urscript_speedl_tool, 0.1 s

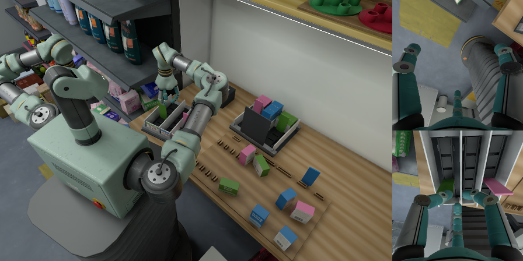R -127 772 861, -2 100 -2, 47 -1 -88, 24, tips 0 -20 147, 17 10 147, -17 10 147. L -506 725 832, 0 100 0, 97 0 22, 142, tips 0 82 147, 71 -41 147, -71 -41 147. Base. Camera 929, 0 75 66, 100 -1 0

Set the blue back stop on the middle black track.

speedl(in_tool([0.126, 0.203, -0.004, 0.00, 0.00, 0.00]), a=5) # right
rq_move(212) # right
set_thumb([0.000, 0.000, 0.000]) # right
set_index([0.000, 0.000, 0.000]) # right
set_middle([0.000, 0.000, 0.000]) # right
speedl(in_tool([-0.002, 0.003, -0.001, 0.00, 0.00, 0.00]), a=5) # left
rq_move(0) # left
set_thumb([0.000, 0.000, 0.000]) # left
set_index([0.000, 0.000, 0.000]) # left
set_middle([0.000, 0.000, 0.000]) # left
set_base([0.000, 0.000, 0.00])
